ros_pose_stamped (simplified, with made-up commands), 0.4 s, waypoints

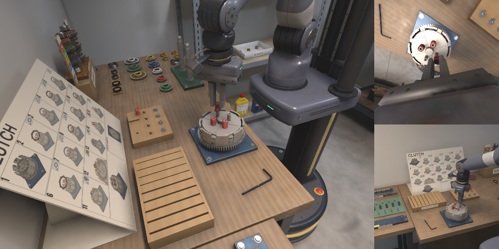R 419 162 1005, 0 1 -100, 71 -70 0, 15. Base. Camera 635 631 1344, -20 -75 -63, -95 31 -8
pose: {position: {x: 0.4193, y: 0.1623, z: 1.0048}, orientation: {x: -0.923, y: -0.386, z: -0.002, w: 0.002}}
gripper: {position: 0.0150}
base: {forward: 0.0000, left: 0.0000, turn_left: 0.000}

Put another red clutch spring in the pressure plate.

pose: {position: {x: 0.4202, y: 0.1625, z: 0.9993}, orientation: {x: -0.923, y: -0.386, z: -0.002, w: 0.002}}
gripper: {position: 0.0000}
base: {forward: 0.0000, left: -0.0001, turn_left: 0.000}
